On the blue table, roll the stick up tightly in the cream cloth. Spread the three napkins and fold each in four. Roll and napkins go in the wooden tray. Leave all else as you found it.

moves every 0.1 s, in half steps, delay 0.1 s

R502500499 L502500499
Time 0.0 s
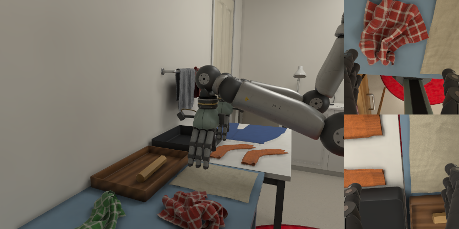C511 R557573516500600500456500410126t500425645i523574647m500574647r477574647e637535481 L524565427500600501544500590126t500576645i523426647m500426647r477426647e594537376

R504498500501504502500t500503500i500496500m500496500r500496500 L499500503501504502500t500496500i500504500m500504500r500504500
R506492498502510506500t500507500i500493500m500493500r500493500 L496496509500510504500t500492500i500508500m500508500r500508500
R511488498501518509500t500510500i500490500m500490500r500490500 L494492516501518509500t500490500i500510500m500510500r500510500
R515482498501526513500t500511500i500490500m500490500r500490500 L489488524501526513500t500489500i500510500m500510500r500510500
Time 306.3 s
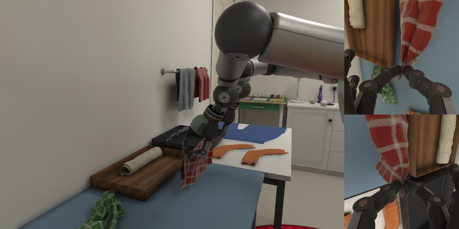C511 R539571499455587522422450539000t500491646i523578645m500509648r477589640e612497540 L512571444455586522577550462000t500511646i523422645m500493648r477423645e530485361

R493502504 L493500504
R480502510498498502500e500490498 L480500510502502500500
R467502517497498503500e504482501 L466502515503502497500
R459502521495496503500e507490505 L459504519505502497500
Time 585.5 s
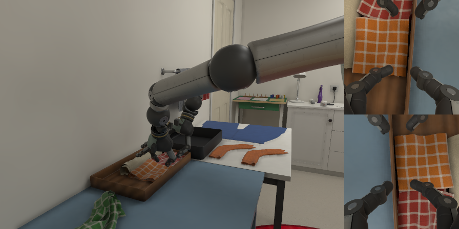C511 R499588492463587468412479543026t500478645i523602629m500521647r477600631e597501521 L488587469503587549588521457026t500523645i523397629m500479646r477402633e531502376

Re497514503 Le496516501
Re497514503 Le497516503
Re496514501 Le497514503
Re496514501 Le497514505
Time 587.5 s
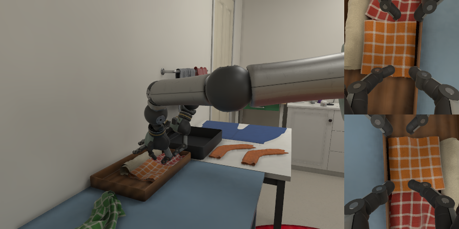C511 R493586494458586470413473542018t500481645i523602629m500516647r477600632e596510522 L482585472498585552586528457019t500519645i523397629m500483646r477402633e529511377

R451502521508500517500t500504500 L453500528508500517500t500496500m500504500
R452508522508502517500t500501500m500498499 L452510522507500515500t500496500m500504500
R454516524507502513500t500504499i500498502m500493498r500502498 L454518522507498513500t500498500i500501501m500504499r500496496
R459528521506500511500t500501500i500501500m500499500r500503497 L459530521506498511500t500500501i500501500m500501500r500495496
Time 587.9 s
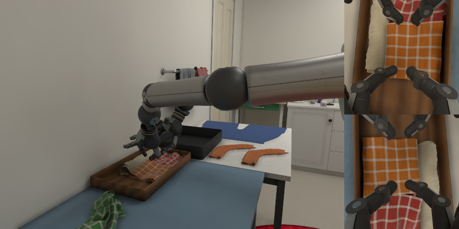C511 R481587500448582474418461541010t500484645i523602629m500512646r477600632e592512515 L471586478489582556582539459011t500515645i523397629m500487646r477402633e531513385

R465540518504500509500m500499500e468528427 L464538516504500509500t500499500m500502500
R478552513t500504499i500498502m500494498r500502498e472536416 L478548511503500505500t500495498i500502502m500507497r500497497
R488550509501502504500t500501501i500499501m500502501r500504496e471546404 L489548506t500499500i500499499m500501500r500497497
R495540503i500501499r500504496e486548425 L495544503t500499500m500499501r500497497e529522561
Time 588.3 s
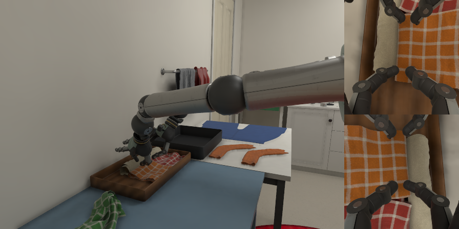C511 R474596503445580476419456539004t500486644i523601630m500508645r477599633e586520498 L463595482485579559580544460004t500513644i523398630m500491645r477400632e535519397

R500532502r500504496 L500538500t500501501i500499499m500496502e528522555
R503526505502502502500i500501499 L502528500e528522547
R507524503i500501499m500501500 L506522501e524520536
R508518498500500502500 L506516499498500502500e514514519
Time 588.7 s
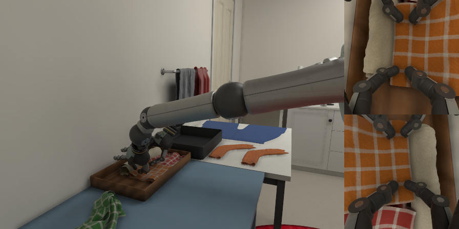C511 R472603504444580477420455539008t500486645i523601630m500512647r477598633e586527493 L462603483485579559580545460008t500514645i523397629m500488647r477400631e540523406

R508512498i500502498 L505510497
R510506498500500500500r500504496
Rt500499500
Rt500498500
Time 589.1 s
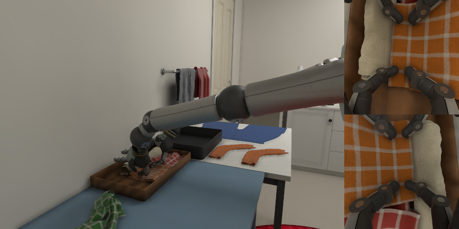C511 R472605504444579477420455539006t500488645i523601631m500512647r477598633e587528493 L462604483484579559580545460007t500513644i523397629m500488647r477400631e541524407

Rr500506494
R506500501t500495501m500501500 Lt500504501m500498500
R503490505500502502500t500491501m500505500 L507492494500498500500t500508501m500495500e497496497
R509480502500500500500t500486501m500508500r500504496e492482490 L509484492t500513501m500492500e492486491
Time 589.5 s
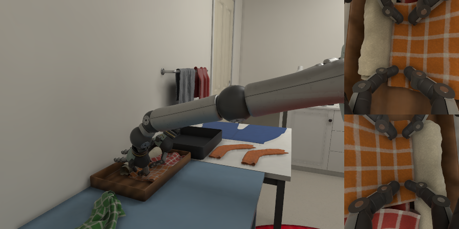C511 R472604504443579477420454539009t500486644i523601631m500513647r477599632e587528493 L462604483484579559580545461010t500514645i523397629m500487647r477400631e541524407

R514474497t500484501m500511500e489480478 L510476492t500515500m500490500e486484483
R519468492502498498500t500488500m500512500e488478472 L516468490t500508500e476486464
R525454495503494497500t500490500m500511500e486460481 L519456484498500500500t500503500e466486436
R532440497505488497500t500495500m500508500e487440505 L518448478496500501500e469480429
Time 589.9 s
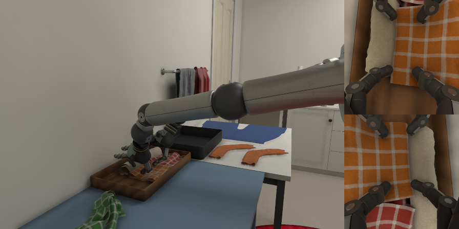C511 R474597504445580476419455538036t500471645i523601631m500525647r477598633e584523487 L463597481484580558580545461030t500526645i523397629m500477647r477400631e535521396

R538438496509478494500r500504496e490436522 L517450472494498501500t500499500e477480439
R544438503514470491500e498442537 L518458468492496502500
R548444516516468488500e504452546 L512468461490496502500
R550450506516466488500e507456552 L507474458490496502500
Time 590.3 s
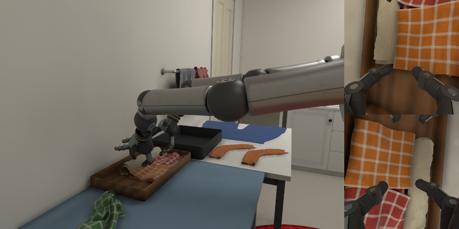C511 R482585504455585473411458517043t500469645i523601631m500530647r477598633e582511490 L465588473481583553581544460031t500525645i523397629m500477647r477400631e531517381

R554458505516466488500r500504496e512460559 L505478456490496502500
R554460503514466491500e516466564 L504482452490496502500
R554464505514468491500e516468556 L505486454490496502500
R554468505514468491500e515466544 L505492456490496502500
